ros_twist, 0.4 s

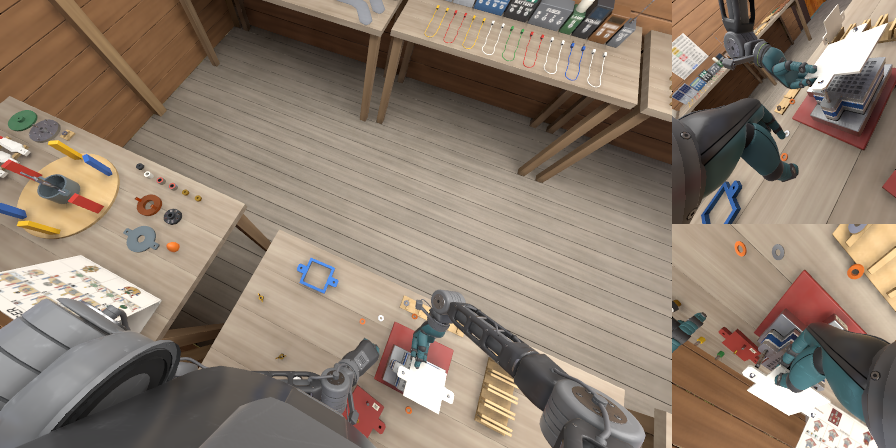R 177 -273 135, -99 -10 2, -2 2 -100, 1, tips 15 38 125, 21 52 125, 4 54 124, -13 53 121. L 128 -113 134, 1 0 -100, -88 48 0, 29, tips 15 -16 124, 15 -77 125, 6 -44 74, -10 -41 66. Base. Camera 208 24 994, 30 15 -94, 44 -90 0

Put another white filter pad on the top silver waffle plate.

right_twist: {linear: {x: 0.000, y: 0.000, z: -0.022}, angular: {x: 0.00, y: 0.00, z: 0.00}}
right_gripper: {position: 0.000}
right_thumb: {thumb_x: 0.002, thumb_y: -0.022, thumb_z: 0.006}
right_index: {index_x: 0.001, index_y: 0.013, index_z: 0.005}
right_middle: {middle_x: 0.000, middle_y: 0.000, middle_z: 0.000}
right_ring: {ring_x: -0.001, ring_y: 0.009, ring_z: 0.004}
left_twist: {linear: {x: 0.000, y: 0.000, z: 0.000}, angular: {x: 0.00, y: 0.00, z: 0.00}}
left_gripper: {position: 0.029}
left_thumb: {thumb_x: 0.000, thumb_y: 0.000, thumb_z: 0.000}
left_index: {index_x: 0.000, index_y: 0.000, index_z: 0.000}
left_middle: {middle_x: 0.000, middle_y: 0.000, middle_z: 0.000}
left_ring: {ring_x: 0.000, ring_y: 0.000, ring_z: 0.000}
cmd_vel: {linear: {x: 0.000, y: 0.000}, angular: {z: 0.000}}
